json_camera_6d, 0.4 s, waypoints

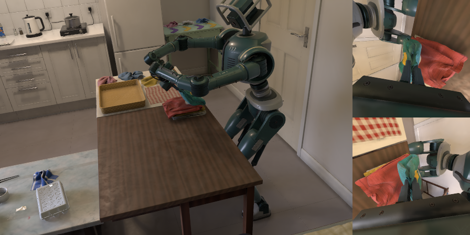R 2 -217 1854, 73 61 31, 68 -71 -20, 7. L 26 -160 1748, 64 46 62, -68 70 19, 6. Base. Camera 1656, -9 -87 -48
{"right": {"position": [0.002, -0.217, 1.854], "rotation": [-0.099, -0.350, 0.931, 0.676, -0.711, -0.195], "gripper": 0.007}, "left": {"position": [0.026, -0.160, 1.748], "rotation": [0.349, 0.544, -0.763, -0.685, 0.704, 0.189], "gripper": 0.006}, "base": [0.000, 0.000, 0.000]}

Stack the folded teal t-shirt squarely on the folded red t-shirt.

{"right": {"position": [-0.015, -0.187, 1.862], "rotation": [-0.115, -0.348, 0.930, 0.652, -0.733, -0.194], "gripper": 0.005}, "left": {"position": [0.011, -0.131, 1.757], "rotation": [0.363, 0.534, -0.764, -0.664, 0.723, 0.191], "gripper": 0.004}, "base": [0.000, 0.000, 0.000]}
